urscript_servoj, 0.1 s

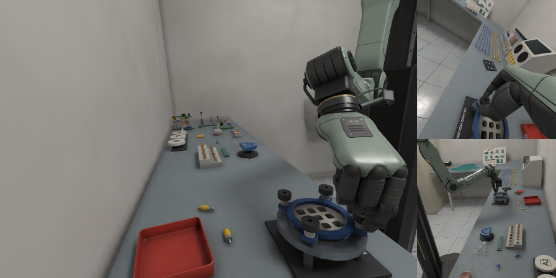R joints -14 12 93 21 -76 -37, 590 222 98, 0 -1 -100, 63 78 -1, 10, tips 18 35 149, 21 75 150, 8 54 76, -14 52 68. Torso joints 748. Camera 929 355 317, -44 -86 -25, -88 48 -8
servoj([-0.2520, 0.2167, 1.6258, 0.3747, -1.3204, -0.6388])
rq_move(233)
set_thumb([0.018, 0.035, 0.149])
set_index([0.021, 0.075, 0.150])
set_middle([0.008, 0.054, 0.076])
set_ring([-0.014, 0.052, 0.068])
set_torso([0.748])

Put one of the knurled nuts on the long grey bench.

servoj([-0.2208, 0.2536, 1.5783, 0.4746, -1.3852, -0.8205])
rq_move(255)
set_thumb([0.021, 0.047, 0.146])
set_index([0.023, 0.063, 0.147])
set_ring([-0.014, 0.051, 0.068])
